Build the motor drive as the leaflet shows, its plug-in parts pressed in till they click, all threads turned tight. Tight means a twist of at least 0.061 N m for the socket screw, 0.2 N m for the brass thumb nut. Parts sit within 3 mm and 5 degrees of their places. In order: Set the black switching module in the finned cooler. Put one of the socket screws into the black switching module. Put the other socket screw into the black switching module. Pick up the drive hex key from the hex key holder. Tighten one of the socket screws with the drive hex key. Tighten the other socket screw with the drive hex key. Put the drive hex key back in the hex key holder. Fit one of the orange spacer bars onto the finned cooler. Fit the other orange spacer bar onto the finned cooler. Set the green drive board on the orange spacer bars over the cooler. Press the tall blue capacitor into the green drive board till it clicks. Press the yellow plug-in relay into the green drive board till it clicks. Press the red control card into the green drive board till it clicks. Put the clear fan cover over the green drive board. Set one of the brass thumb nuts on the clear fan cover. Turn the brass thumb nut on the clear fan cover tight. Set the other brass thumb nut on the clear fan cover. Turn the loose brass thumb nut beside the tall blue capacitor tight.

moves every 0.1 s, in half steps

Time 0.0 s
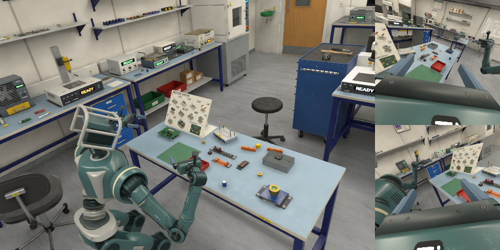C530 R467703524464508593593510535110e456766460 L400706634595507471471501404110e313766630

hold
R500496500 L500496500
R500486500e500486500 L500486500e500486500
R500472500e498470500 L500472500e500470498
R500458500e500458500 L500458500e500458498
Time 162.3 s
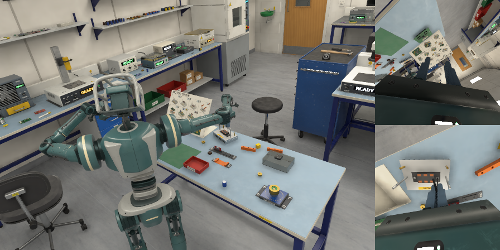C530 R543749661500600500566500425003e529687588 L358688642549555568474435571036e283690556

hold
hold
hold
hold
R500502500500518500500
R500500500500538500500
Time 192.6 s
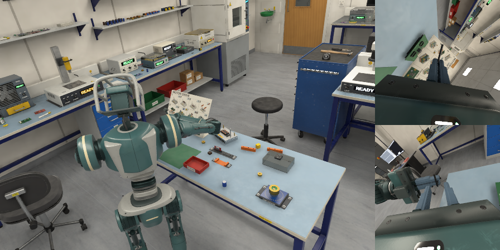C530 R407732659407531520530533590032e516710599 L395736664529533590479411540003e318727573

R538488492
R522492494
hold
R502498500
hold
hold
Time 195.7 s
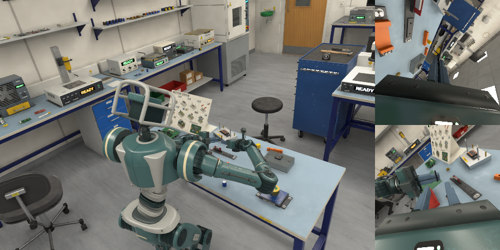C530 R532729584450531581586533540036e560707464 L524736602585533541514411543003e404727595

B504479436
B504477429
B504475424
B504474421
B505474419
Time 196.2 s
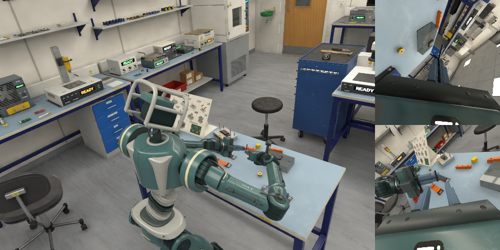C530 R562729551472531591593533517036e559707428 L559736570593533518525411538003e442727594

B505474420
B504475423
B504476428
B504479435
B504482444
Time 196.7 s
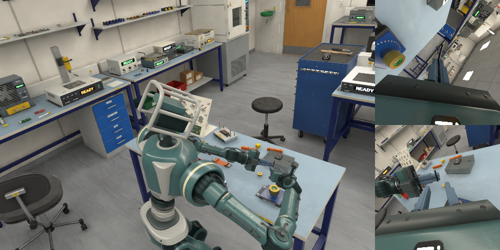C530 R584729508498531595594533492036e548707391 L587736528594533493534411530003e480727582

B503485454
B502489465
B501493477
B501497490
R500500502
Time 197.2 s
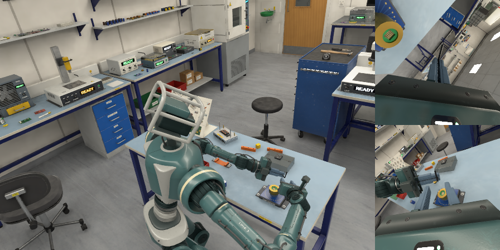C530 R590729490508531595593533481036e540707377 L594736509593533482537411526003e495727575

hold
hold
hold
L484508517498496508500
L467516540497492516500
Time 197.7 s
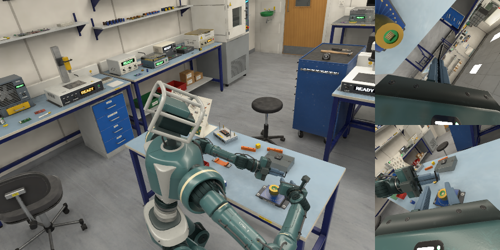C530 R590729490508531595593533481036e541707378 L593736510592535483538412527003e494727576

L448522563497488526500
L437528577495486532500
L429532585495484536500
L426534589494482538500
L426532589494482538500
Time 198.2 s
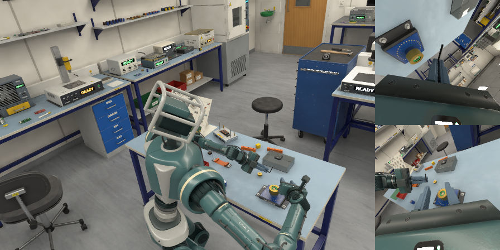C530 R590729490508531595593533481036e541707378 L579743527583556491555424535003e483723589

L425534587494482538500e453470551
L425534587494482538500
L425532587494482538500
L423530588496482538500
L423530588496482538500
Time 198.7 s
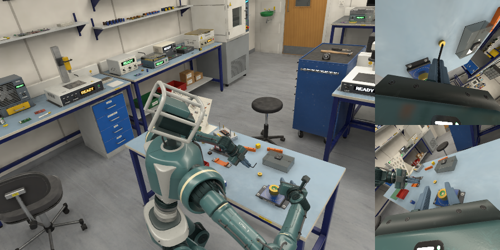C530 R590729490508531595593533481036e541707378 L557752552558581500570450550003e469716601

L423530586494482538500
L423530584494482538500
L423530584494484538500
L421528586494484538500
L421528584494482538500
